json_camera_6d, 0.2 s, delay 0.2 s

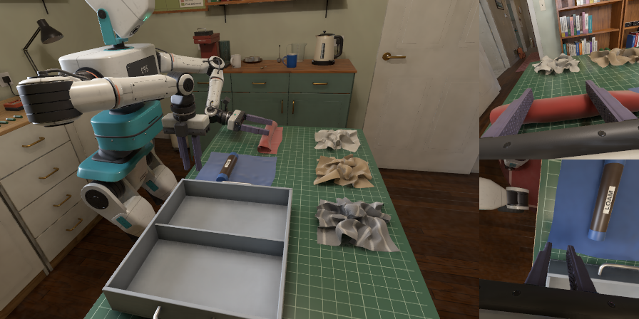R -148 20 832, 5 86 50, 97 7 -22, 28. L 123 -140 1139, 96 23 -12, -23 49 -84, 100. Base. Camera 508, -5 -86 -50
{"right": {"position": [-0.148, 0.020, 0.832], "rotation": [0.227, -0.497, 0.838, 0.973, 0.073, -0.221], "gripper": 0.028}, "left": {"position": [0.123, -0.140, 1.139], "rotation": [0.135, -0.838, -0.528, -0.227, 0.493, -0.840], "gripper": 0.100}, "base": [0.000, 0.000, 0.000]}

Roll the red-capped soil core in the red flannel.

{"right": {"position": [-0.148, 0.020, 0.832], "rotation": [0.227, -0.496, 0.838, 0.973, 0.072, -0.221], "gripper": 0.028}, "left": {"position": [0.135, -0.137, 1.137], "rotation": [0.134, -0.838, -0.528, -0.227, 0.493, -0.840], "gripper": 0.100}, "base": [0.000, 0.000, 0.000]}
